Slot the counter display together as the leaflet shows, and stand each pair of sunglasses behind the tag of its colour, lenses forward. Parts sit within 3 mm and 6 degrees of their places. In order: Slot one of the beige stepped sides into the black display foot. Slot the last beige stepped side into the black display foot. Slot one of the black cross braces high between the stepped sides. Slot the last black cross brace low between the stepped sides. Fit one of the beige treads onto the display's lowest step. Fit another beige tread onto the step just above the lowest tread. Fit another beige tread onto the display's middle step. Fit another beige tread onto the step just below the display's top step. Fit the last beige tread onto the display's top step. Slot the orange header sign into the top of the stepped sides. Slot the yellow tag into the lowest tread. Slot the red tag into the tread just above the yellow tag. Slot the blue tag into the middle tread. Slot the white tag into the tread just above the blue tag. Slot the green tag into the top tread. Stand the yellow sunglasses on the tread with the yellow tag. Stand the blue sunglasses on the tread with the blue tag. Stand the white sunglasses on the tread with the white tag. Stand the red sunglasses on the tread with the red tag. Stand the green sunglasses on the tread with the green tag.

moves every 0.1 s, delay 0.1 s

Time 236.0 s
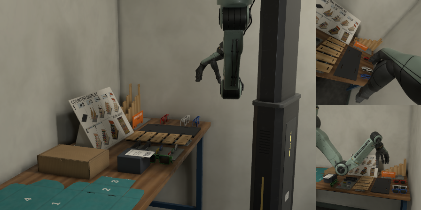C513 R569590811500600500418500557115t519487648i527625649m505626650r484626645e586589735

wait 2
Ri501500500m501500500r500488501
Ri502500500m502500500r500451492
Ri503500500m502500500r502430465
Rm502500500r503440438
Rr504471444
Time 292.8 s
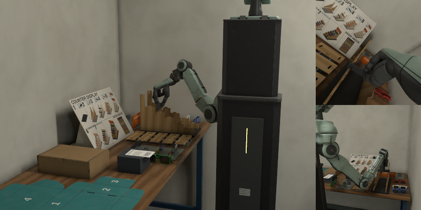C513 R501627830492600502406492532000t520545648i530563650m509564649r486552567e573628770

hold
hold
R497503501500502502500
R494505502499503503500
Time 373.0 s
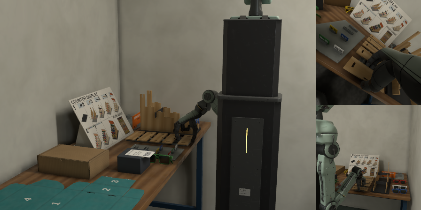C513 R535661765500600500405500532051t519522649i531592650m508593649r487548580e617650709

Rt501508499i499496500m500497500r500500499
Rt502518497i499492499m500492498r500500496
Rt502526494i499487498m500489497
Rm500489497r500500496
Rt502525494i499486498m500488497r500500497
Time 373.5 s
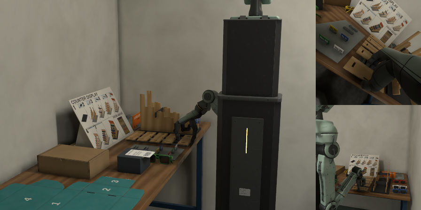C513 R535661765500600500405500532049t520524648i531591650m508592649r487548576e617650709

Rr500500497
Rr500501497
Rr500501497
R500500500
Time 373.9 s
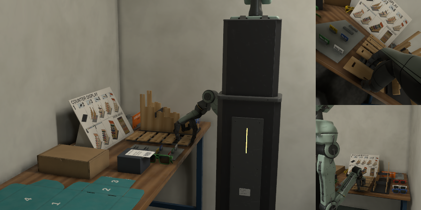C513 R535661765500600500405500532048t520524648i531591650m509592649r487549572e617650709

R501495501r500501497
R502488503
R504480511
R508474520r500501498
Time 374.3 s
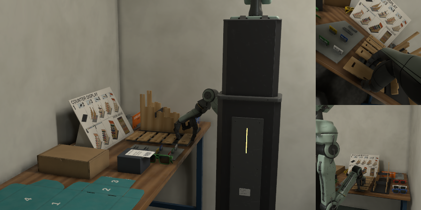C513 R535659766500600500405500532048t520524648i531591650m509592649r487550569e616650711

R513473529
R517476535
R521484540
R523493542
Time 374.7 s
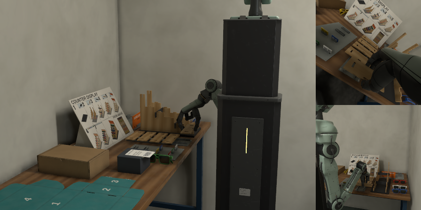C513 R541647780499600500405499532048t520524648i531591650m509592649r486551567e605650725

R521499544
R517502544
R509504544
R500504542
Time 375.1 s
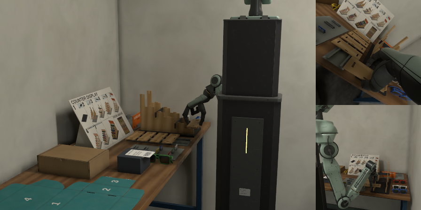C513 R549646796500600499405500532048t520524648i531591650m509592649r486551567e603649734

R495503534
R493504525
R492509515
R493512507
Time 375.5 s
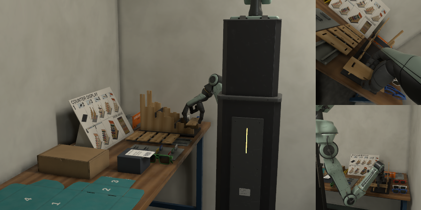C513 R548649813500600499405500532048t519524648i531591650m509592649r486551567e600646745

R496508502
R498503500
hold
hold
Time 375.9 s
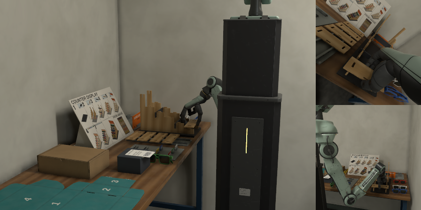C513 R546652814500600500405500532048t520524648i531591650m509592649r486551567e600646744

hold
R499501500500501501500
R498503500500502502500
R499503500500502501500
R500503500
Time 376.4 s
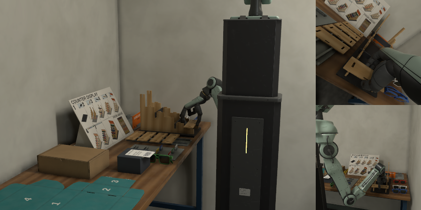C513 R546653814499600500406499534048t520524648i531591650m509592649r486551567e600646743

R500506500
R500508500
hold
hold
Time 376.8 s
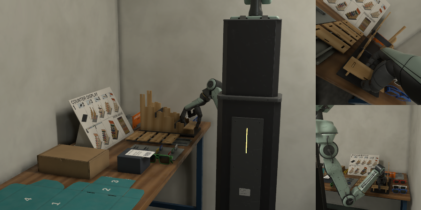C513 R546655814499600500406499534048t519524648i531591650m509592649r486551567e600647742

hold
R500502500
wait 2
R500501500499500500500t501513498i499493499m499494499
R500500500t501500500i500499500m500499500
Rt500499500i500501500m500501500
hold
